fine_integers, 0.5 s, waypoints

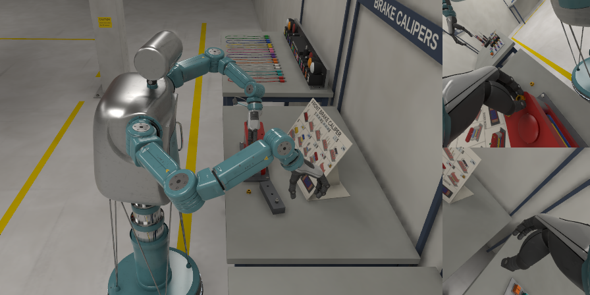R 577 -393 318, 0 0 -100, 98 17 0, 59, tips 15 10 125, 24 84 125, 6 84 125. L 451 144 170, 3 -1 -100, -3 100 -1, 11, tips 16 -33 124, 24 -58 125, 6 -60 125. Base. Camera 332 -1353 1074, -1 85 -53, 100 2 1
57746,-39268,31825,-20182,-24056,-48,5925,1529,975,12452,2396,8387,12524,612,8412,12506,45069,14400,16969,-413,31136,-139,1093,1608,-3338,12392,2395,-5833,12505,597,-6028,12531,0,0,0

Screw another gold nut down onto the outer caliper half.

57773,-39269,31816,-20181,-24056,-42,5875,1531,1037,12467,2398,8370,12524,658,8414,12506,45082,14460,16922,-412,31138,-90,1837,1615,-3039,12394,2392,-6248,12497,595,-6354,12542,-5,16,-1
